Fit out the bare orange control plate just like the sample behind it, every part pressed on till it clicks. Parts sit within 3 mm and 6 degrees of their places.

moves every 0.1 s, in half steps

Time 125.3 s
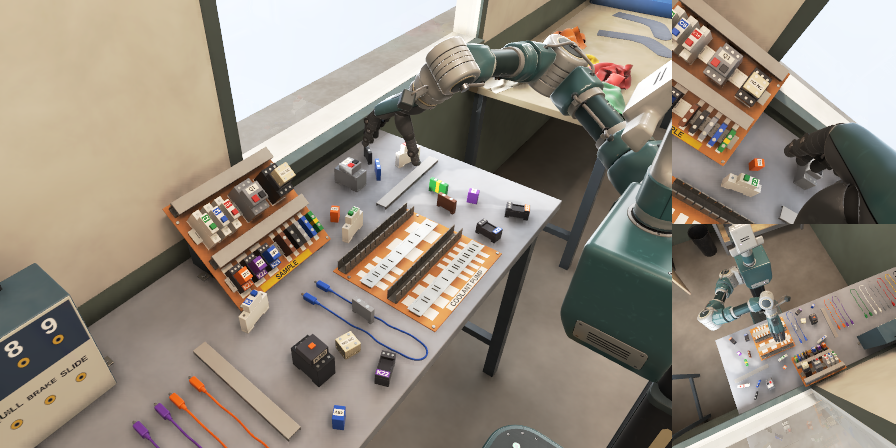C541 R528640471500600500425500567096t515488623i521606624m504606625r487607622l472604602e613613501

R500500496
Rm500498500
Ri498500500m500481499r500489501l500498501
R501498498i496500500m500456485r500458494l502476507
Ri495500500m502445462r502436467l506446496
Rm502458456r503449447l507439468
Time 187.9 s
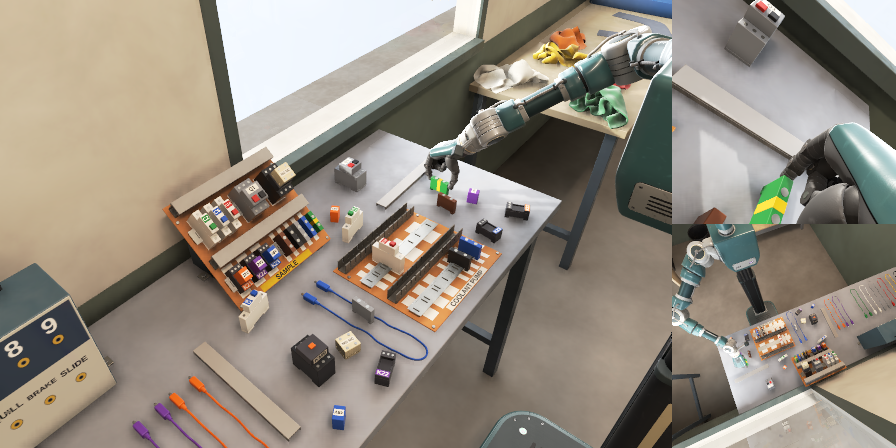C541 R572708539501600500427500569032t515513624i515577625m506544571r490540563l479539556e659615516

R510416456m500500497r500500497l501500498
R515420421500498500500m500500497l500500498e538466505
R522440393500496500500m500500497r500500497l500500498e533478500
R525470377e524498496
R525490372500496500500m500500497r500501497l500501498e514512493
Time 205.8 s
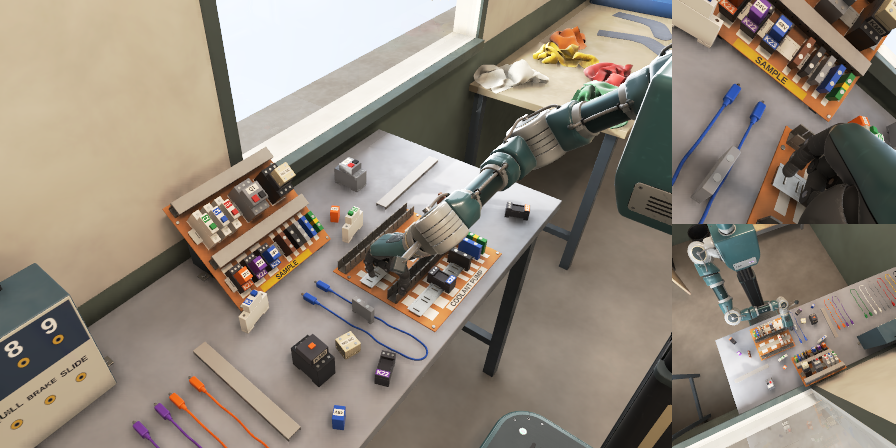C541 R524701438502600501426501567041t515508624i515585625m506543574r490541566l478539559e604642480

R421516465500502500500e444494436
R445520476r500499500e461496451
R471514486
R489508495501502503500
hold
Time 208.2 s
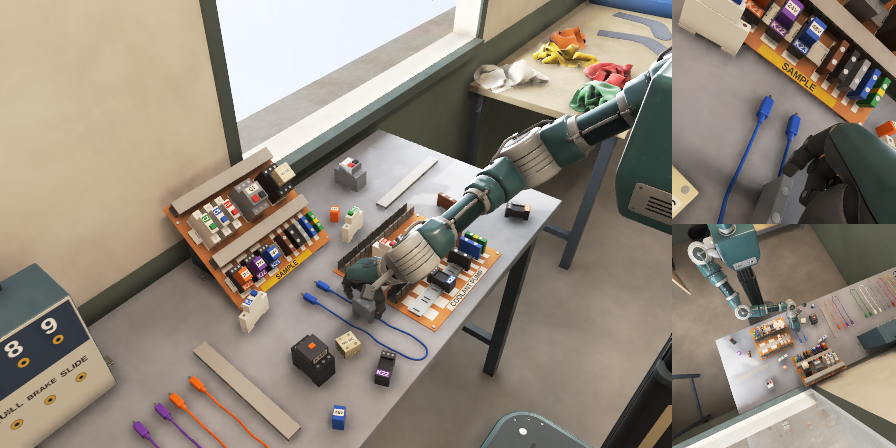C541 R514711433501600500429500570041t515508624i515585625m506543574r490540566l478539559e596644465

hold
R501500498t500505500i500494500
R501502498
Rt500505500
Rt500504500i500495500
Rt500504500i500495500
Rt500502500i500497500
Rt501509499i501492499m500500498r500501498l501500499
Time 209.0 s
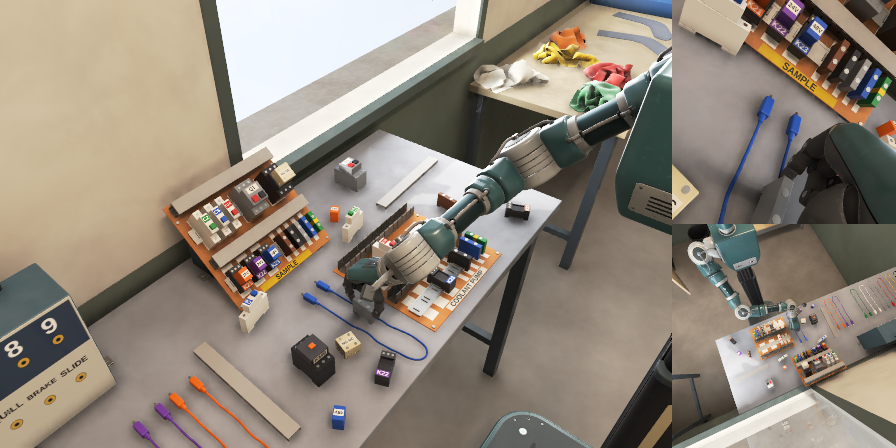C541 R514711433501600500429500570033t515512624i515579625m506543574r490540566l478539559e596644465

R503496499t502515498i502486498m500500497r500500497l501500497
R509486504t502516498i502485498m500500497
R521470512t501517498i502483497m500500497r500500497
R550440530500498500500i501483497m500500497r500500497l500500498e528488567
R575414547m500500497l500500498e546480595
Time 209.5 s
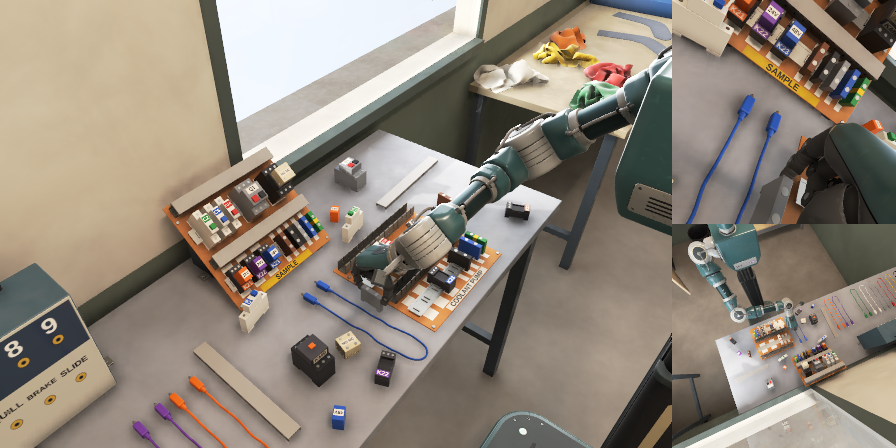C541 R521702437500600501428500570031t515514624i515578625m506543569r490540562l479540555e600643472

R597406562500496500500m500500497r500500497l500500498e563476605
R606414566501496498500m500500497l500501498e578474601
R611442569501496498500m500500497r500500497l500501498e589476591
R610472566501496498500e601478581
R610492566501496498500m500501497r500501498l500501498e611478570
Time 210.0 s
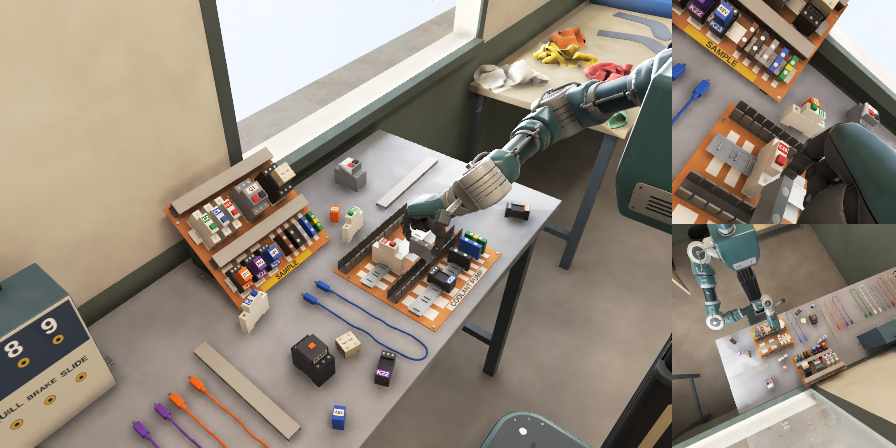C541 R548687455500600501426500567031t515514624i515578625m506544565r491540558l479541553e621637497

R608498567501496498500e618472563
R606506566501496498500e622466556
R600516559t500517498m500501499r499501499e619464543
R580542547500498500500e602476524
R557570534500498500500e574492507
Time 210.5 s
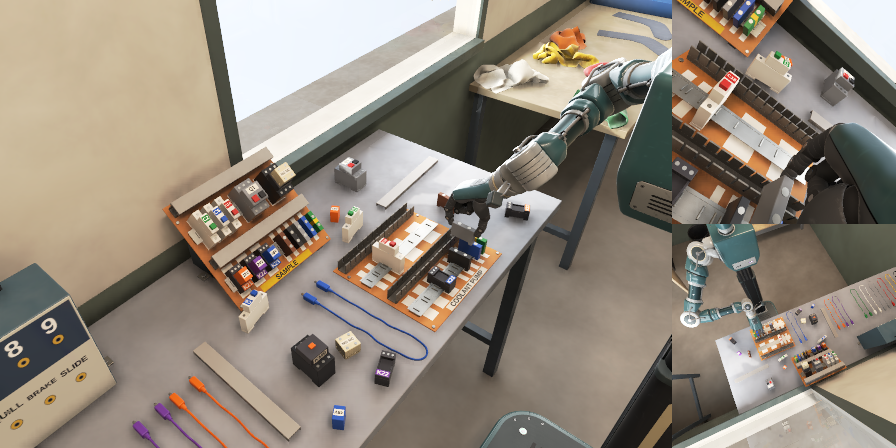C541 R573693471500600501424500565032t515514624i515578625m506545562r490541556l478541551e650630509

R532582517r500502499
R514574507
R503550499
R502528496
R501510498500500500500
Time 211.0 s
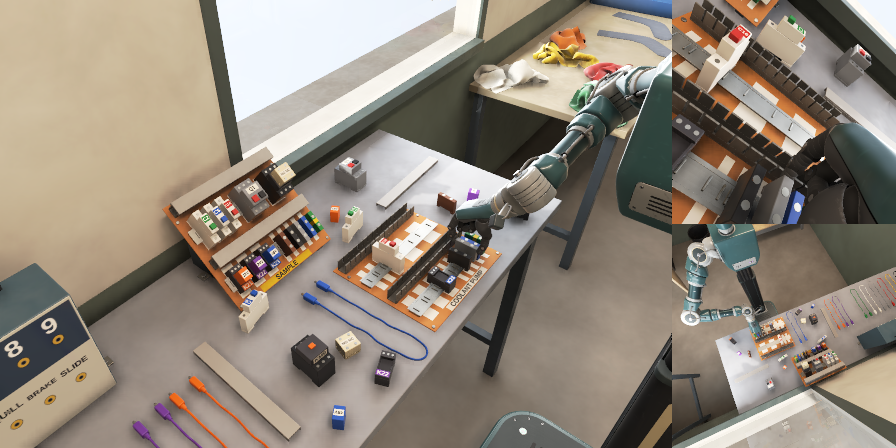C541 R576707472501600501424500565032t514514624i515578625m506545562r490543556l478541551e656633507

R501502498
hold
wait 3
R498498495
hold
hold
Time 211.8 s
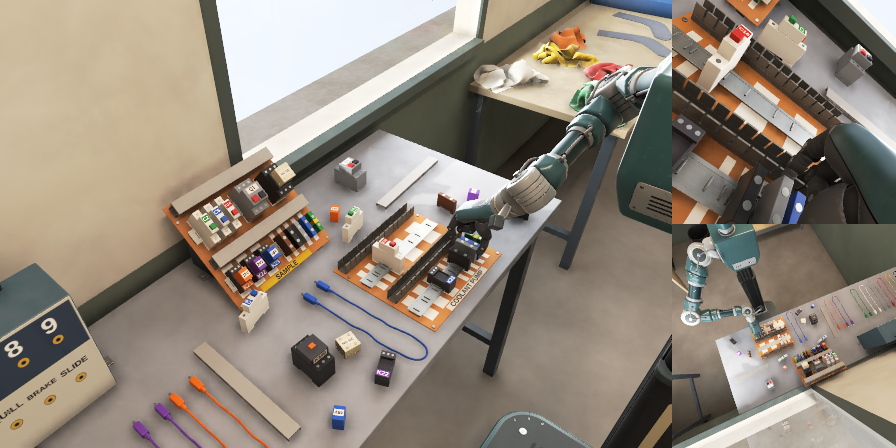C541 R576707472501600501424500565032t514514624i515578625m506545562r490543556l478541551e656634507

hold
R500504500
R500510500
R500512500
R499510497
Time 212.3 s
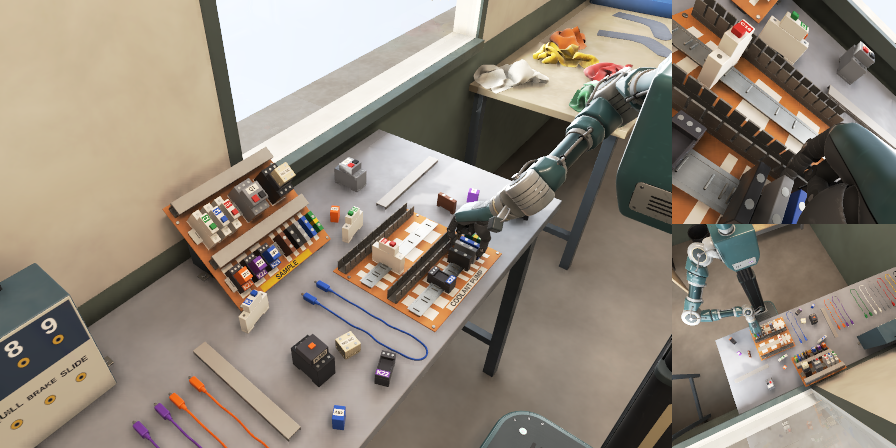C541 R576709473501600500424500565032t514514624i515578625m506545562r490543556l478541551e656634506

R499508497
R501508498
hold
R501504498
hold
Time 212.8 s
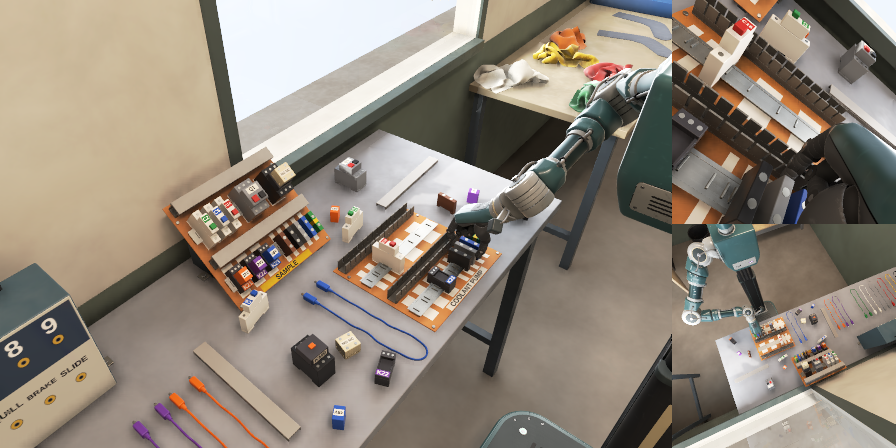C541 R575709473500600501424500565032t514514624i515578625m506545562r490543556l478541551e656634506

hold
R501502498t501508499i501492499
Rt501500500i500500501
Rt500499500i500501500
Rt500499500i500501500
Rt500498500i500502499
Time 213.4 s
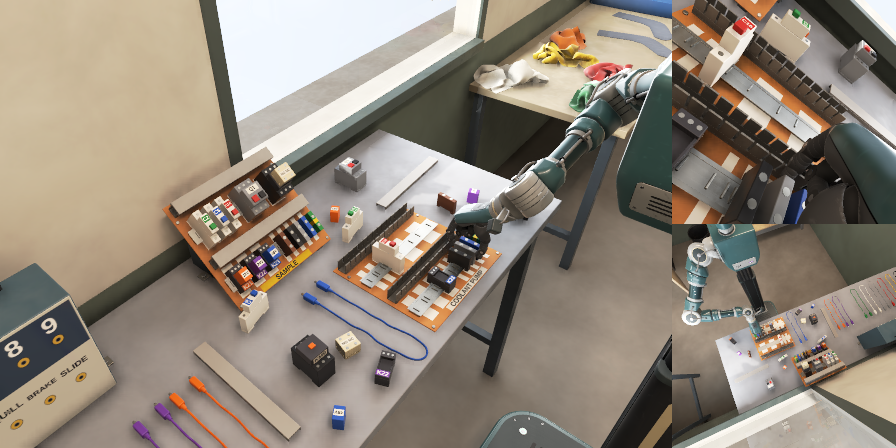C541 R575710473501600501424500565035t514512624i515580625m506545562r490543556l478541551e656635506

R501498498t500497500i500502500
R501486498t500496500i500504500e498488508
R501472498t500498500m500499503r500498502l500499502
R502468496m500498507r500499504l501497503
R504476497m500499508r500497505l500498505
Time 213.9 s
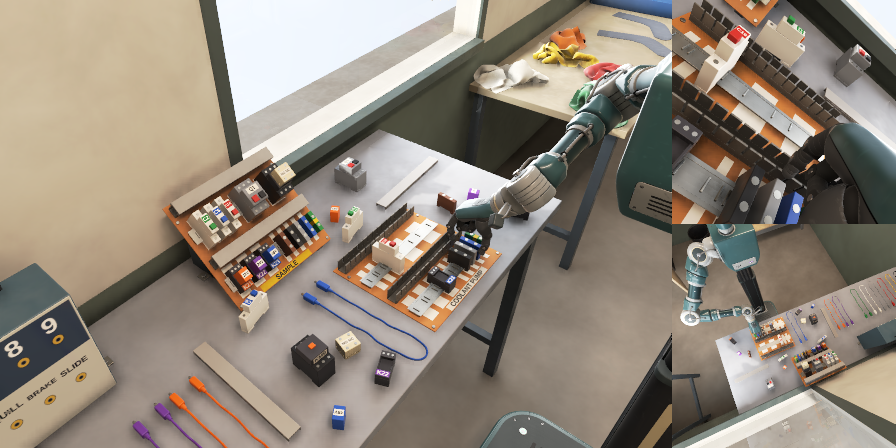C541 R576705473501600501424500565040t514509624i515584625m506544565r490541558l478540553e656632507

R502486496m500499507r500499506l500499503
R501494498m500500505l500500502
Rt501501500r500500504l501500502
hold
Rt500503500i500497500m500500501r500500502l500500503
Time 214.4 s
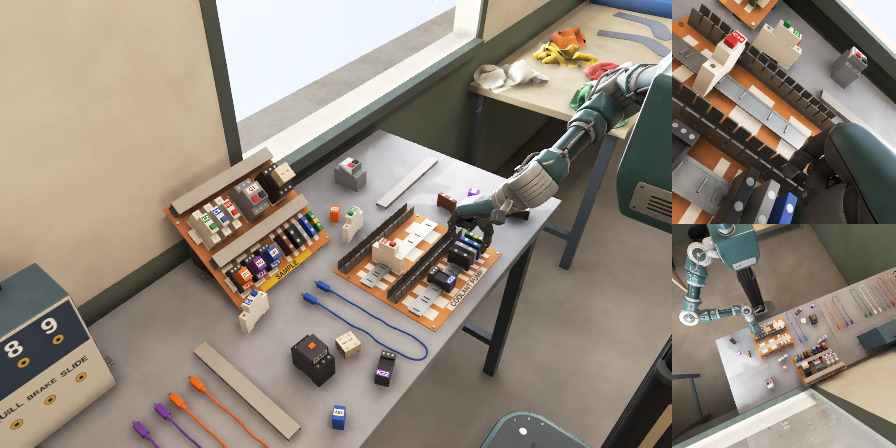C541 R576704473501600501424500565039t515509624i515584625m506543573r490540565l479539557e656632508

Rt500508500i500491500
Rt500512500i500487500l500500502
Rt500511500i500488500
Rt500510500i500488500
Rt500509500i500493500
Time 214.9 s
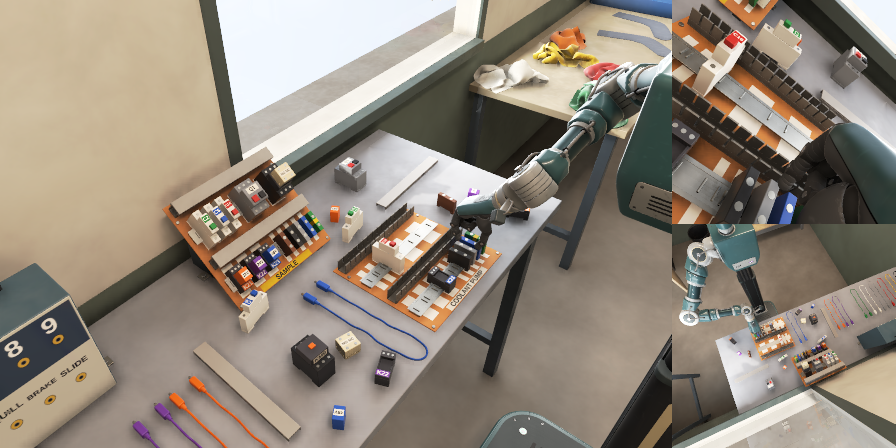C541 R576704473501600501424500565018t515522624i515569625m506543574r490540566l479539560e656632508

Rt500509500i500495500
Rt500500499
Rt500504498i501491498m500500499r500500499l500500499
Rt500502500i500497500m500500501r500500501l501500500
Rt501505500i501496499m500500499r500500499l500500499
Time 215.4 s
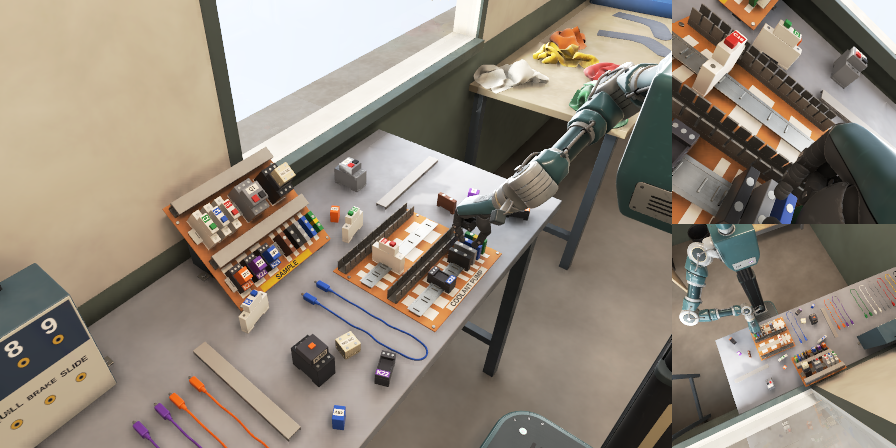C541 R576704473501600501424500565006t515530623i516560624m506543574r490540565l479539559e656632508

Rt501509498i501494498m500500497r500500497l500501498
R499500497502500501500t500500501i500502501m500501500r500500501l500500501
R499504497t500501500i500499500m500500501r500500501l500500501
R499508497t499496502i499505502r500500502
R500510496m500500501
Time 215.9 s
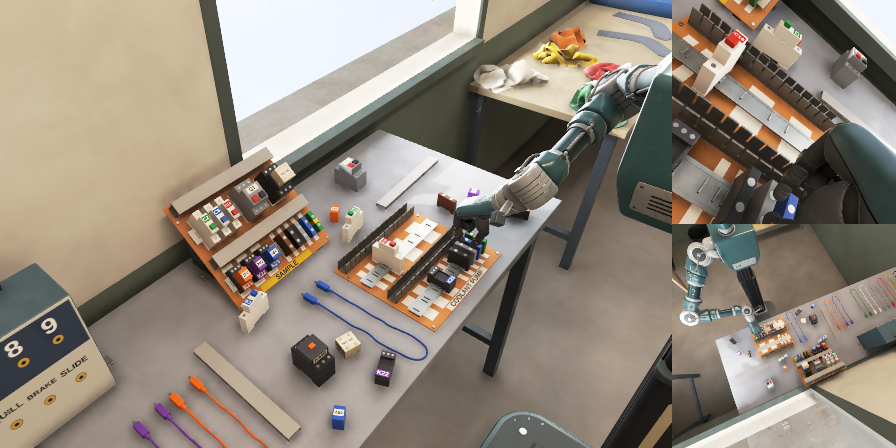C541 R576705473500600501424499565003t515533624i516559625m506543574r490540566l478539560e656632507

R502512496
R505512498
R507516499
R509520500t500499500i500502500
R509522500501502498500
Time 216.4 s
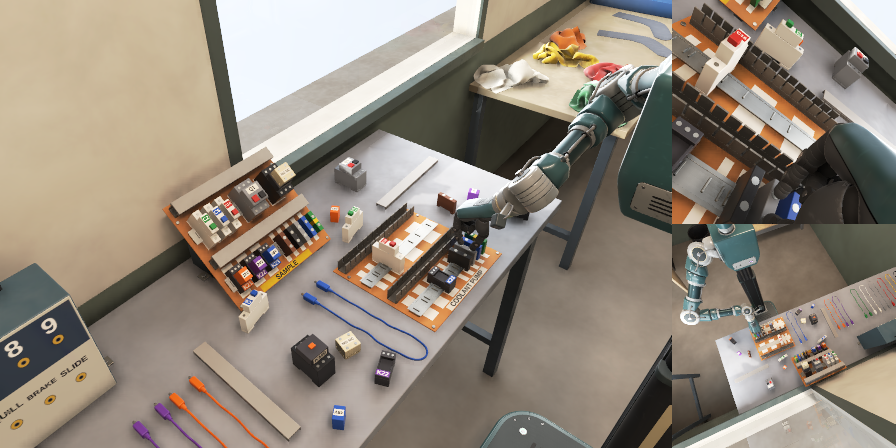C541 R576706472499600501424499565005t515532624i516562626m507544574r490540566l478539560e656633507

R506528501
R506532501i499501500
R506536501t500498501
R497502501500500500500t500497501
Rt501500500i500499499
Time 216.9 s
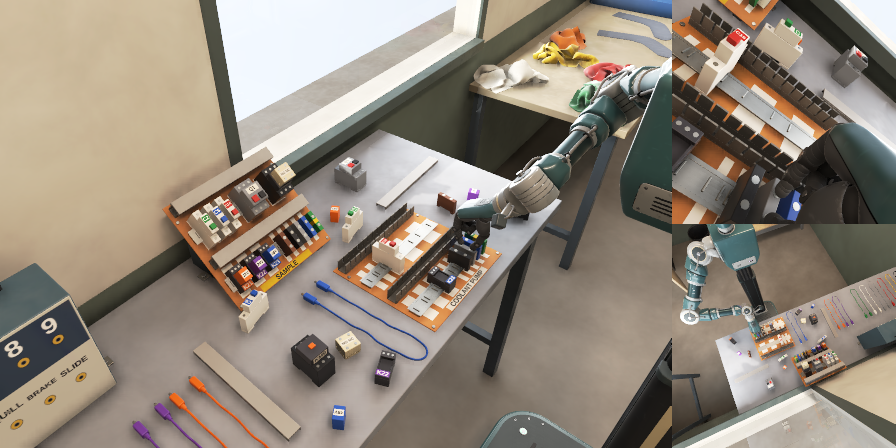C541 R576706472499600501424499565005t515533624i515563625m507544574r490540566l478539560e657633507

Rt501505498i501493498m500500498r500500498l501500499
Rt502512497i502489497m500500497r500500497l501500497
Rt501513497i501490498m500500497
R499500497t501508498m500500497r500500497l501500497
R499498497t499489503i498511503m500500502r500500502l500500502
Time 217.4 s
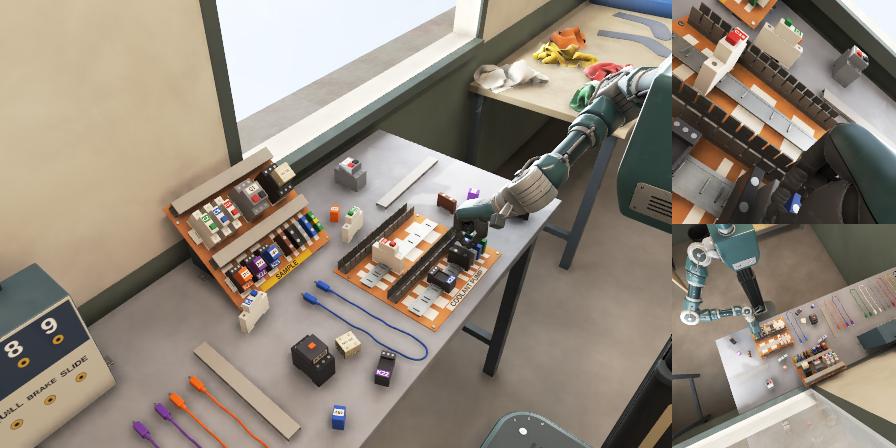C541 R576706473499600501424499565000t516541622i517553623m507544571r490540563l479539557e657633507

R500488504t499483502i498517502r500500502l500500502
R499476515500502500500t499478502i498522502r500501503
R498460546500504500500t500479500i500520500m500500502r500500502l500500501
R496446578501506498500t500482500i500517500l500500501e525442532
R497456605501508498500e529436532
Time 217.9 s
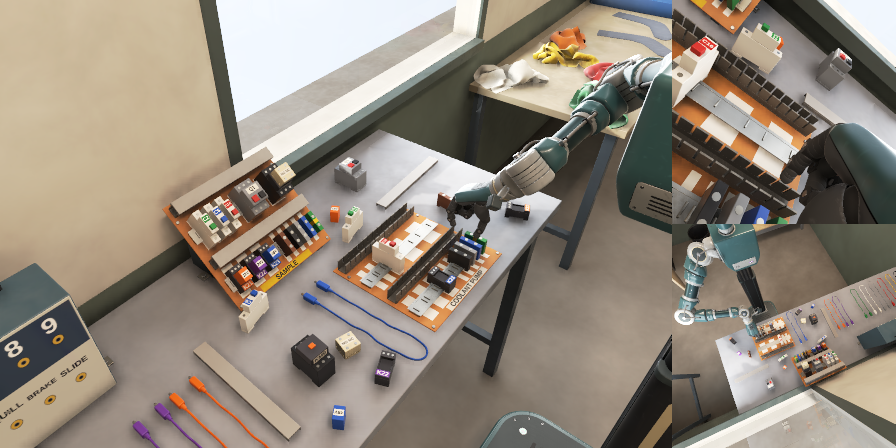C541 R575698482499600501426499567033t515514624i515580625m507544574r491540566l479539559e660627511

R495478617501510498500e530444525
R495496622501510498500
R495502622500510500500
R496518607500508500500
R498534588501508498500
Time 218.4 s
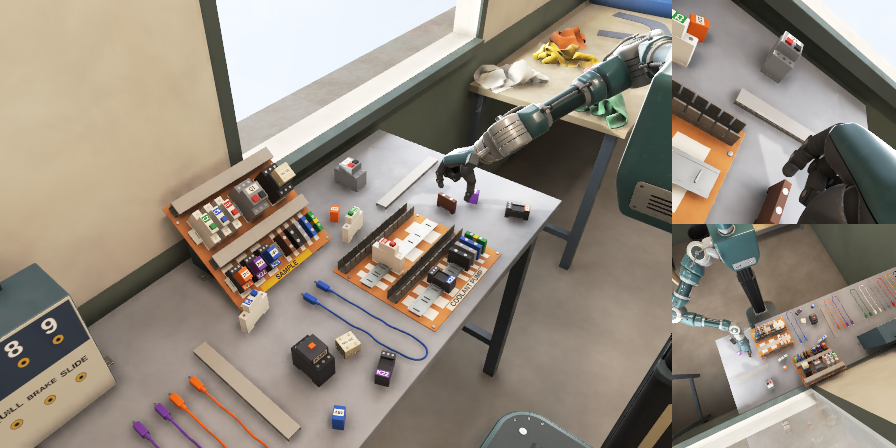C541 R574698513501600501432500573041t515508624i515585625m507544575r490540566l479539559e665617515

R498534556
R500524529
R500512509
hold
hold
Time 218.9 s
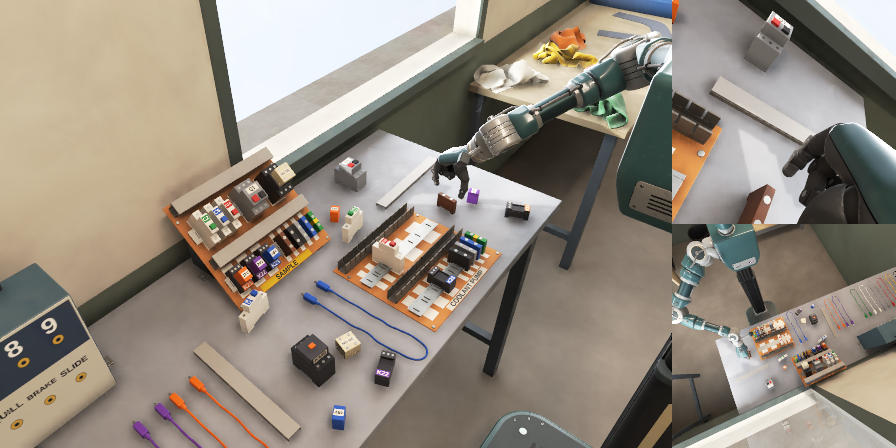C541 R574703522501600501433500574041t515508624i515585625m507544575r490540566l479539559e664618514

R502502496500502500500
R502508496
R502518496
R500528496
R500528496e490508498
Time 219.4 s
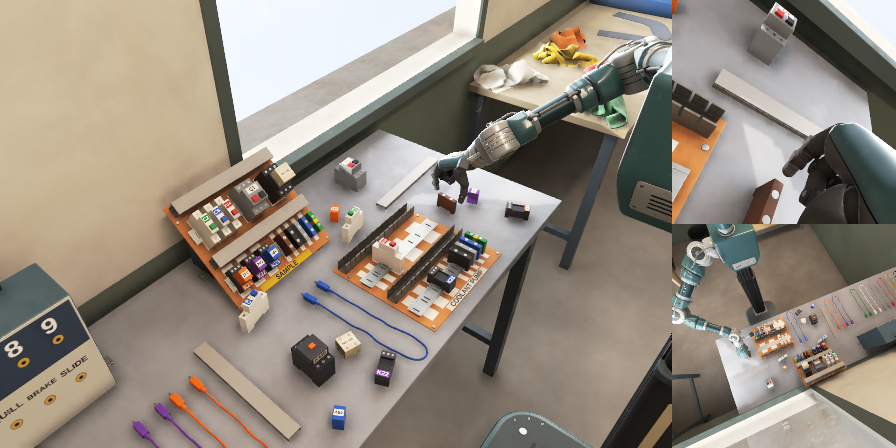C541 R574708522501600501434500575041t515508624i515585625m507544575r490540566l479539559e663620514

R500524496
R501514498
R501508498
hold
R500500496
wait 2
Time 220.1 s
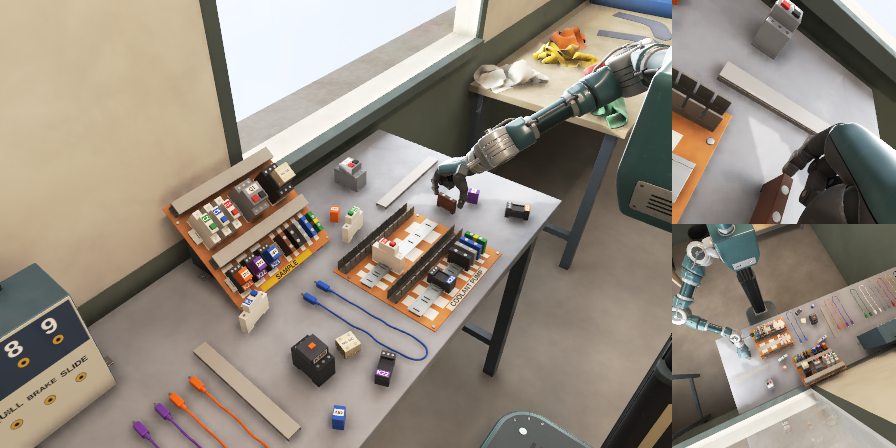C541 R574711522501600501434500575041t515508624i515585625m507544575r490540566l479539559e662621513

R499500497t500505500i500497500
Rt500507500i500495500
Ri500495500
Rt500504500i500495500
Rt500503500i500495500
Rt500502500i500497500m500500499
Rt501508499i501491499m500500497r500500498l500500498
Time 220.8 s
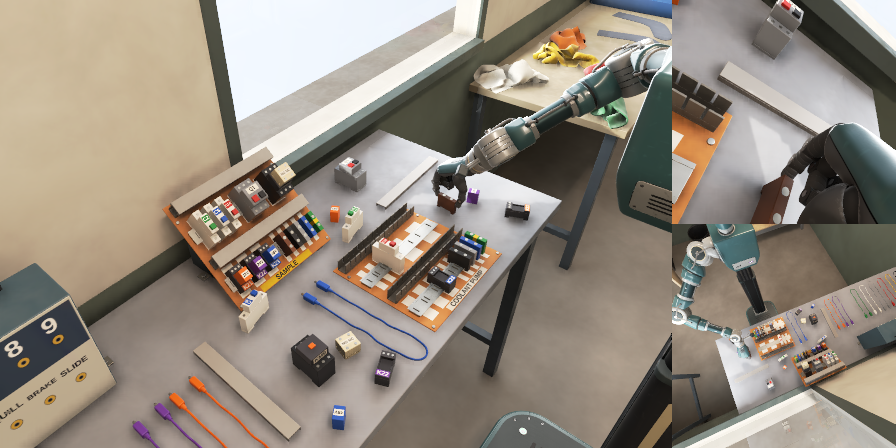C541 R574711522501600501434500575033t515514624i515580625m507544574r490540566l479539559e662621513

R502498496t501515498i501486498r500500497
R501486489t501515498i501485498m500500497l501500497
R499468475t501517498i502483498m500500497r500500497
R494438444500496500500m500500497r500500497l501501497
R491416412500494500500m500500497
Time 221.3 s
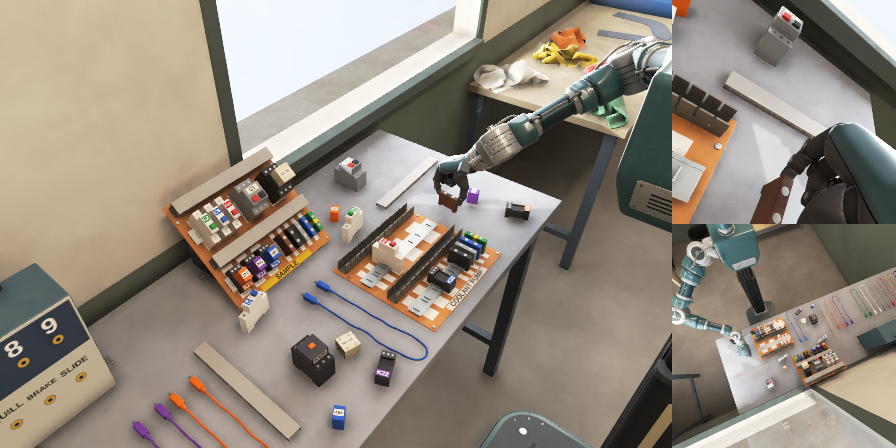C541 R574705516501600501433500574031t515515624i515579625m507544570r491540562l479539556e663620514

R487406388500492500500m500500497r500500497l500500498e494486508
R487414374500492500500m500500497r499500497l500500498e475496506
R487442370500492500500e459516498
R486472371500492500500m500500497r500501498l500501498e448536488
R487496374498492499500e439548480
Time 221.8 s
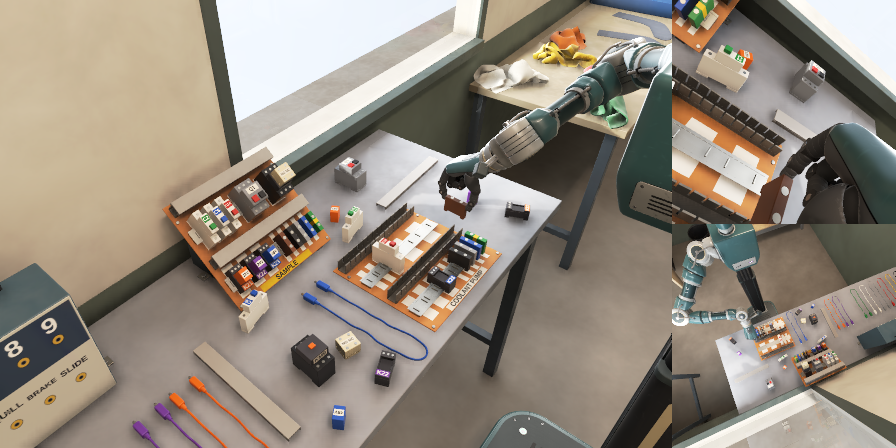C541 R570687485500600501428500570031t515515624i516579626m507544565r490540558l479540553e656622514

R488512381498492499500e439554471
R491544403500492500500m500501498r499501499l500501499e451556463
R494570429e467552462
R497582461e486542469
R498574481r500501499e497530479
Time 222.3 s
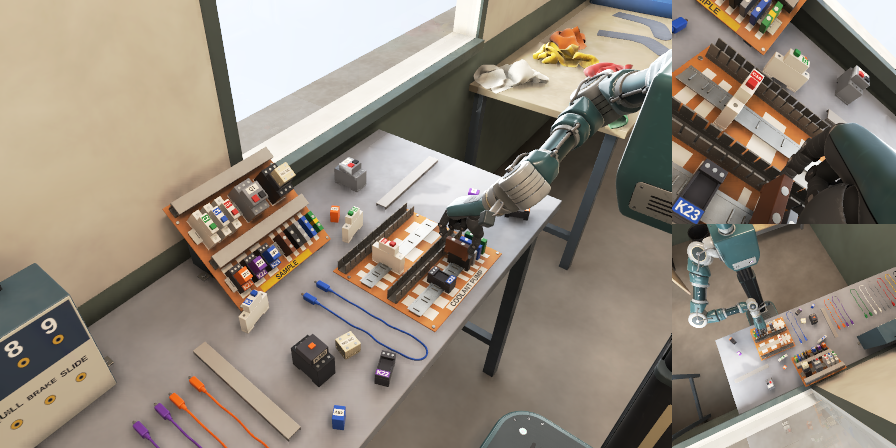C541 R568699464500600501425500566031t515515624i516579626m507545562r490541557l478541551e644636505

R501552494
R499526497500498500500
hold
R501500498500500500500
hold
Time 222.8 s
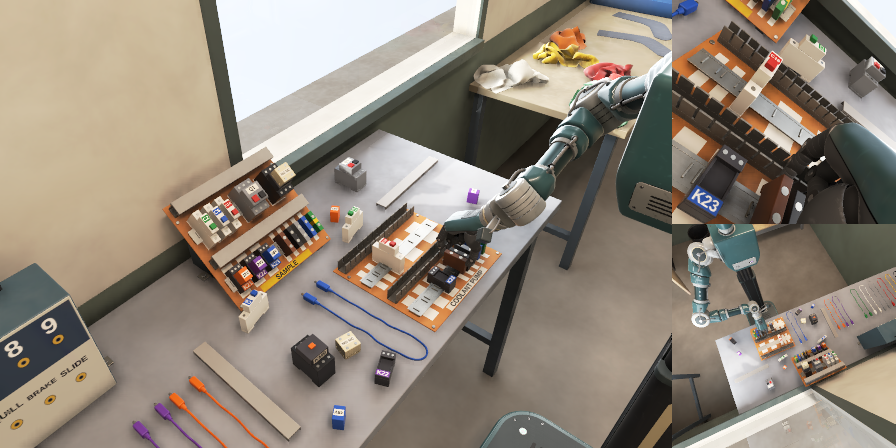C541 R568706463500600500424500566031t515515624i516579626m507545562r490542556l478541551e644638503

R501500498
hold
R498506499503500499500
R498510499503502499500
R499510497
R499508497
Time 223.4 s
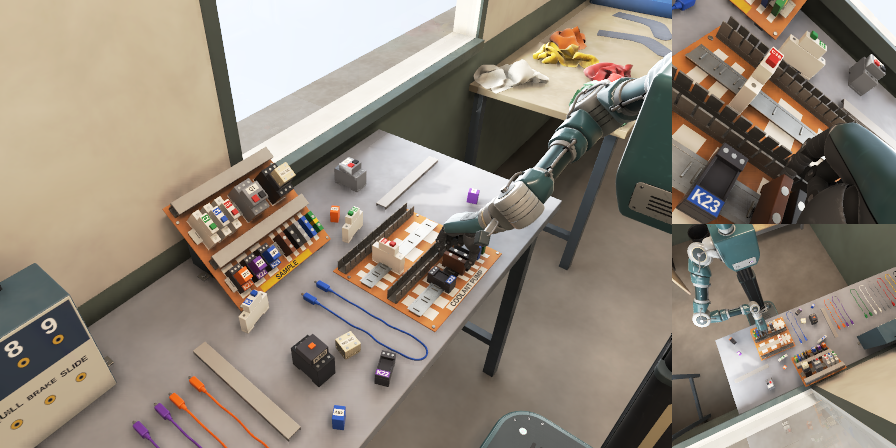C541 R568708463501600501425500566031t515515624i516579626m507545562r490542556l478541551e644639502

R501508498502500501500
R502508496
hold
R501504498
R501504498
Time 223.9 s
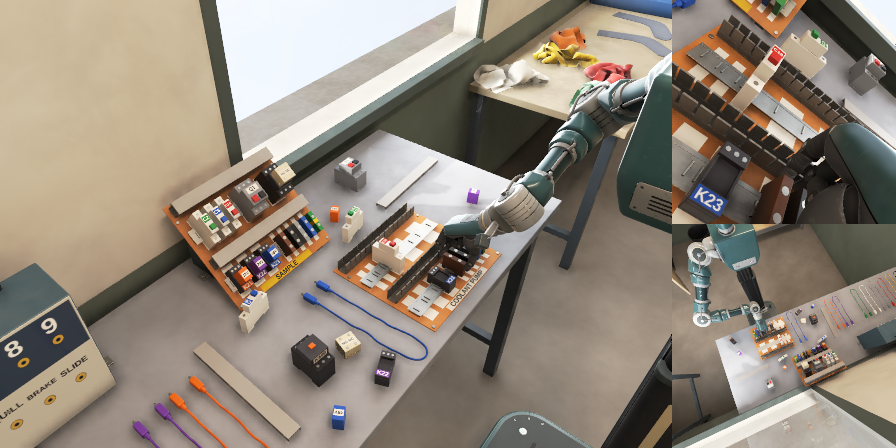C541 R568709463500600502425499566031t515515624i516578625m507545562r490542556l478541551e644640502

hold
Rt502512498i501488498r500501499
Rt500504500i500496500r500501500
R501502498t500499500i500501500r500499500
Rt500499500i500501500r500499500
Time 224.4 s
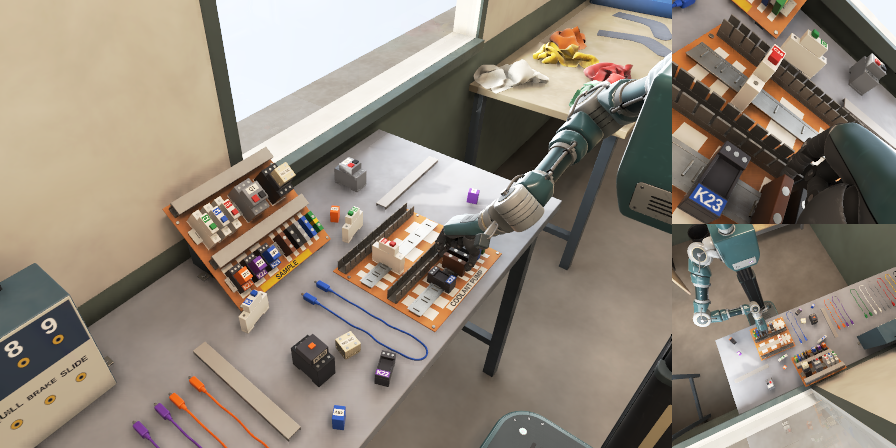C541 R568709463500600502425499566034t515513624i515580626m507545562r490542556l478541551e644640502

Rt500498500i500502500
Rt500498500i500502500
R500496496t500496500i500504500
R500486496i500503500m500500501r500500501l500500501
R499474497m500499505r500499502l500500503
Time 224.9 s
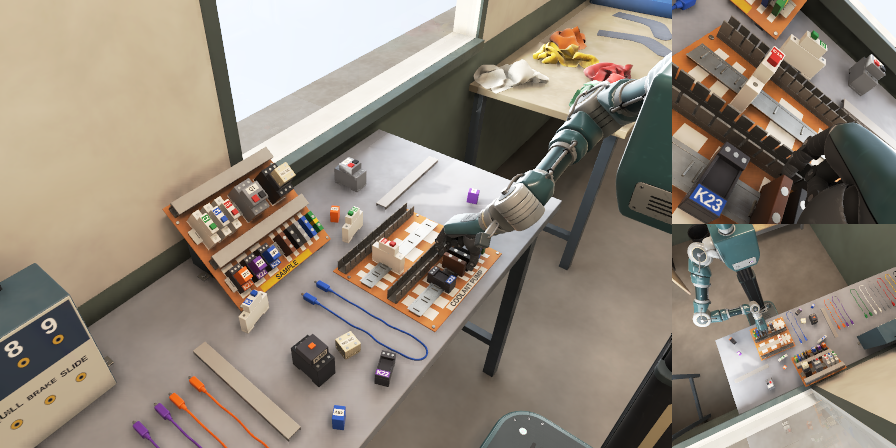C541 R568708463501600502425499566040t515509624i515584625m507545563r490542557l478541552e644640502

R502470501498498499500m500499506r500499506l500499503
R503474499497496501500m500500506r500499504l501498505
R502484501m500500506r500500503l500499503
R499494497t500501500m500500505r500500502l500500503
Rm500499504r500500502l500500502
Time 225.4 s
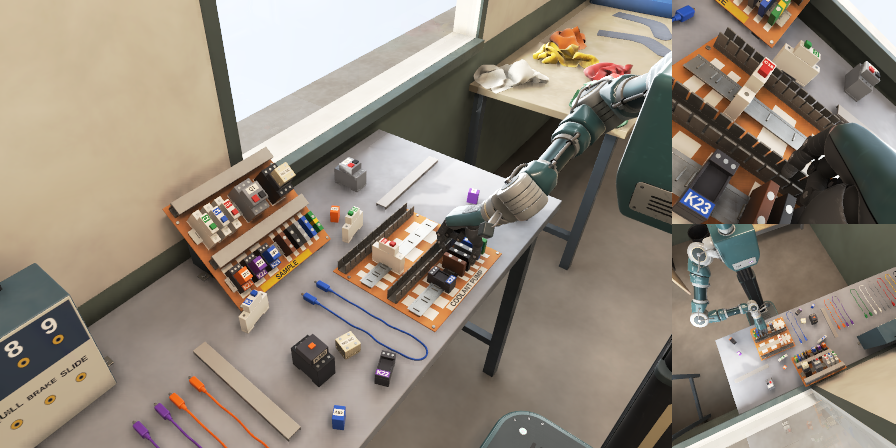C541 R568704464500600501424499565040t515509624i515584625m507544573r490540562l478540557e645637504

Rr500500502
Rr500500502l500500501
Rr500500502l500500501
R501500498r500500502
hold
R501500498
Rl501499501
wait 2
Rt500505500i500495500
Rt500511500i500489500
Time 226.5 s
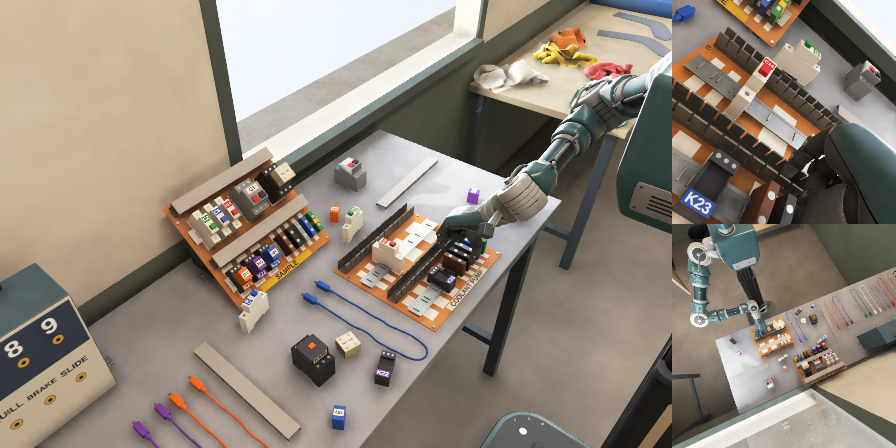C541 R568704464500600501424499565037t515510624i515583626m507543574r490540566l479539560e645637504

Rt500511500i500488500
Rt500510500i500488500
Rt500509500i500488500
Rt500509500i500494500
Rt500508500i500494500
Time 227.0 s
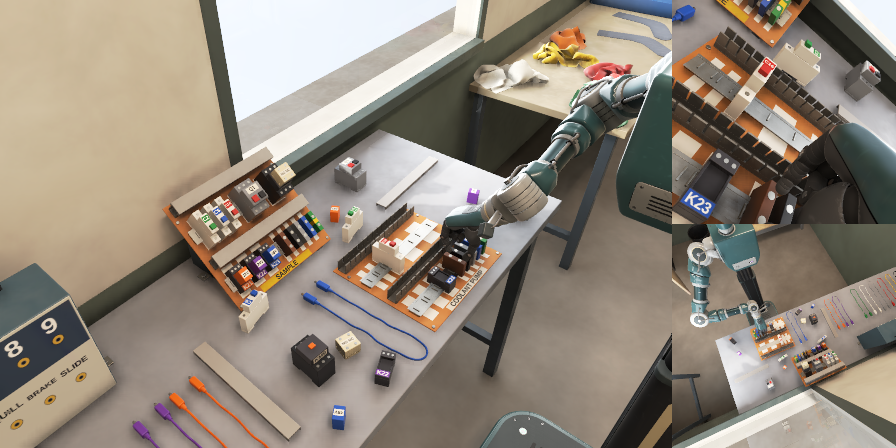C541 R568704464500600501424499565013t515526624i515565626m507543574r490540566l479539560e645637504

Rt500503499i500494499l500500499
Rt500501500i500498500l500501500
Rt500502499i500497499l500501500
R501502498t501508499i501493498m500500498r500500498l500500499
R499508497t500499500i500499500m499500500r499500500l500499500e495496502
